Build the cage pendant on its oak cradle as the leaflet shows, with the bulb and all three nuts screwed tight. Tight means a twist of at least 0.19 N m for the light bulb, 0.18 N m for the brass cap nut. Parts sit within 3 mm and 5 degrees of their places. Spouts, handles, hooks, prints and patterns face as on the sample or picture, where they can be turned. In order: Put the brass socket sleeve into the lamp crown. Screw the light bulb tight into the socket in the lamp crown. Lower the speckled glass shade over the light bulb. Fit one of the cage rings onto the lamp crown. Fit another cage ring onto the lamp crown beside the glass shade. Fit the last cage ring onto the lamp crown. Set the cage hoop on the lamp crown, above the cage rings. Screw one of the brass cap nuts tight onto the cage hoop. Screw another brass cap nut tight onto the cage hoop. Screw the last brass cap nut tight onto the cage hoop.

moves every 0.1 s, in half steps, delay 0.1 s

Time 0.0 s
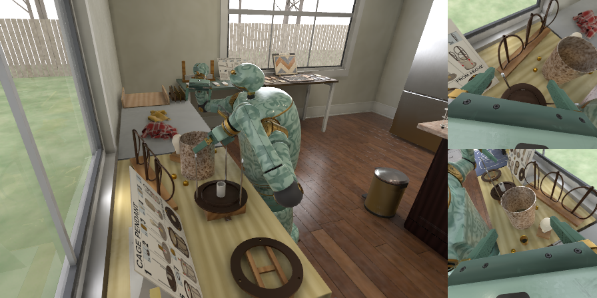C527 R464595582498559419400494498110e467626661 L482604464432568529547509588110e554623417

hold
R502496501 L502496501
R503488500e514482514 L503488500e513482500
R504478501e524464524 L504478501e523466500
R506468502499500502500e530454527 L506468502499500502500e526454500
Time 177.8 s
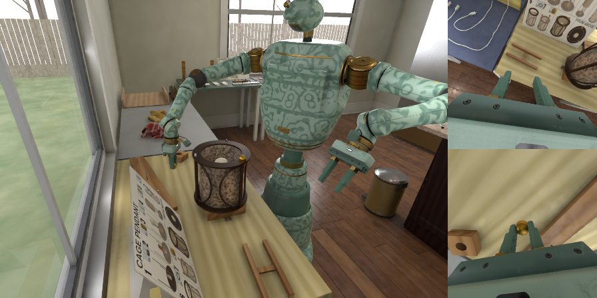C527 R441656513499600500486500401024e467562567 L578603400446578469449499586047e676550437

R538394486502480499500
R547398481501476498500
R559404478501472498500
R566410476501470498500
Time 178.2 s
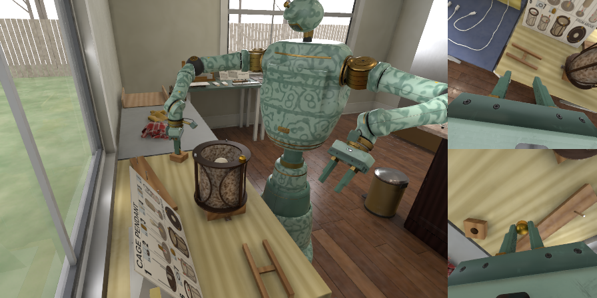C527 R449634510499600500502500400024e464549573 L578603400446578469449499586047e676550437

R573416472500470500500
R578422469500468500500
R582430468502466499500
R587434465502466499500
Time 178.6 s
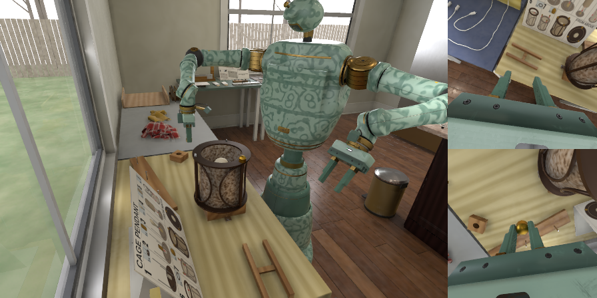C527 R464617504499600500524500403024e463539573 L578603400446578469449500586047e676550437

R592440465500464500500
R592448463500462500500
R594456463501462498500
R592466465501462498500
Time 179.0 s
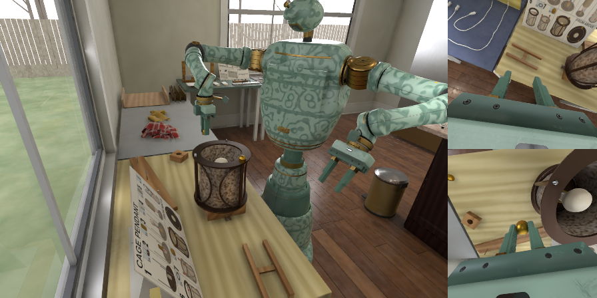C527 R483605496499600500549501413024e465532565 L578603400446578469449500586047e676550437

R587478467500462500500
R577492471500464500500
R554506479499470498500
R531514486499478498500
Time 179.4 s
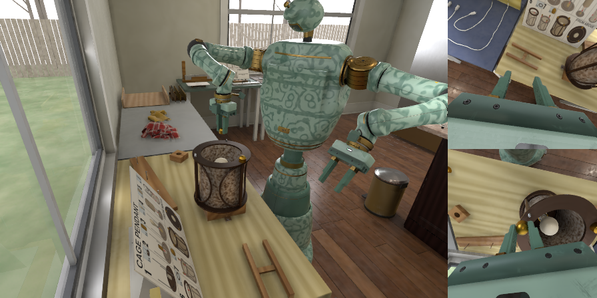C527 R500602489499600501570501429024e469528553 L578603400446578469449500586047e676550437

R514514496500488500500
R507508498500494500500
hold
R502500501500498500500
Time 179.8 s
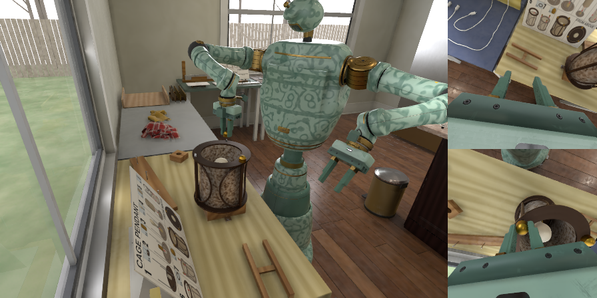C527 R503604488500600500576500435024e470529549 L578603400446578469449500586047e676550437

hold
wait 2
R500502500
R500506500
R500508500498502499500
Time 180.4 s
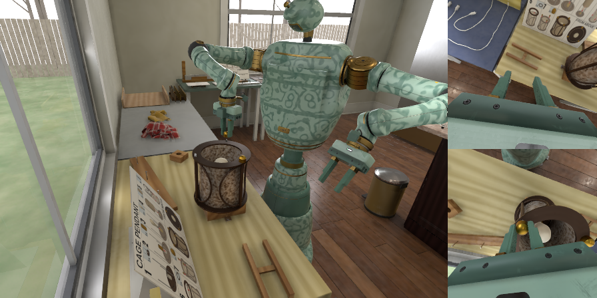C527 R503605488500600500576501435024e470530549 L578603400446578469449499586047e676550437

R499510502
R499510502
R499510502
R500510500
